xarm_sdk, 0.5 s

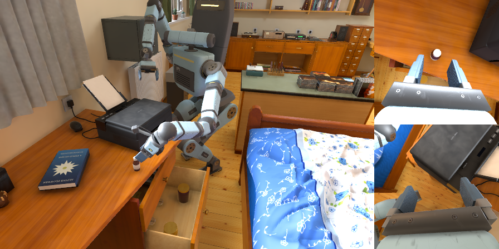R 461 124 675, 25 68 -69, 97 -23 12, 94. L 728 637 517, 49 -46 -74, -68 -73 1, 53. Camera 978 1384 1102, -47 -73 -50, -85 53 1
right.set_servo_cartesian([460.9, 124.5, 674.6, 170.3, -45.6, 83.5])
right.set_gripper_position(850)
left.set_servo_cartesian([727.8, 636.7, 517.0, 179.6, -42.1, -42.4])
left.set_gripper_position(476)

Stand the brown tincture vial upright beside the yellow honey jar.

right.set_servo_cartesian([461.0, 124.5, 674.4, 170.3, -45.6, 83.5])
left.set_servo_cartesian([754.8, 612.0, 467.0, 180.3, -42.0, -42.4])
left.set_gripper_position(449)
